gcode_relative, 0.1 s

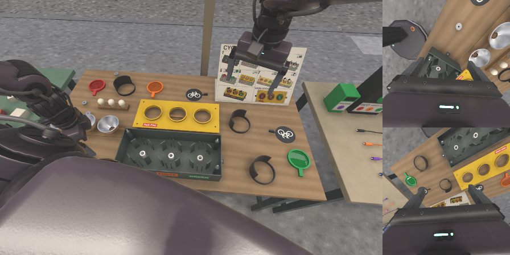R 507 57 420, 0 0 -100, 0 100 0, 110. L 192 496 212, 0 0 -100, 60 80 0, 110. Base. Camera 114 35 751, 47 25 -85, 47 -88 0

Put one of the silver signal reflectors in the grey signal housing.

T1 G91 G1 X0.4 Y0.4 Z-0.2
T2 G91 G1 X19.1 Y16.1 Z-4.1 A-0.1 B0.0 C-4.7 S110.0
